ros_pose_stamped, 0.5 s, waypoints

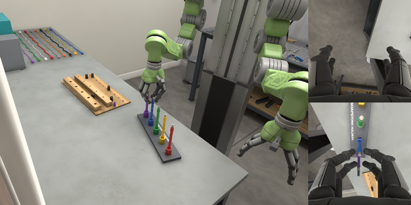R 398 -131 149, 0 -1 -100, 92 -40 0, 18, tips 18 -17 146, 18 17 146, -18 14 145, -18 -14 145. L 451 376 178, 0 0 -100, 0 -100 0, 126, tips 18 74 147, 18 -74 147, -18 -74 147, -18 74 147. Base. Camera 1054 394 670, -67 -51 -54, -65 76 8
right_pose: {position: {x: 0.3977, y: -0.1308, z: 0.1495}, orientation: {x: 0.835, y: 0.550, z: -0.003, w: 0.001}}
right_gripper: {position: 0.0177}
right_thumb: {thumb_x: 0.0179, thumb_y: -0.0168, thumb_z: 0.1459}
right_index: {index_x: 0.0184, index_y: 0.0169, index_z: 0.1462}
right_middle: {middle_x: -0.0184, middle_y: 0.0143, middle_z: 0.1451}
right_ring: {ring_x: -0.0184, ring_y: -0.0139, ring_z: 0.1450}
left_pose: {position: {x: 0.4514, y: 0.3762, z: 0.1780}, orientation: {x: -1.000, y: 0.000, z: 0.001, w: 0.000}}
left_gripper: {position: 0.1261}
left_thumb: {thumb_x: 0.0184, thumb_y: 0.0740, thumb_z: 0.1466}
left_index: {index_x: 0.0184, index_y: -0.0741, index_z: 0.1465}
left_middle: {middle_x: -0.0184, middle_y: -0.0741, middle_z: 0.1465}
left_ring: {ring_x: -0.0184, ring_y: 0.0741, ring_z: 0.1465}
base: {forward: 0.0000, left: 0.0000, turn_left: 0.000}

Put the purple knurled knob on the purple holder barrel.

right_pose: {position: {x: 0.3994, y: -0.1308, z: 0.2020}, orientation: {x: 0.809, y: 0.587, z: -0.021, w: 0.018}}
right_gripper: {position: 0.0180}
right_thumb: {thumb_x: 0.0181, thumb_y: -0.0182, thumb_z: 0.1468}
right_index: {index_x: 0.0184, index_y: 0.0173, index_z: 0.1464}
right_middle: {middle_x: -0.0184, middle_y: 0.0173, middle_z: 0.1465}
right_ring: {ring_x: -0.0184, ring_y: -0.0177, ring_z: 0.1462}
left_pose: {position: {x: 0.4514, y: 0.3762, z: 0.1779}, orientation: {x: -1.000, y: 0.000, z: 0.001, w: 0.000}}
base: {forward: -0.0002, left: -0.0002, turn_left: 0.000}
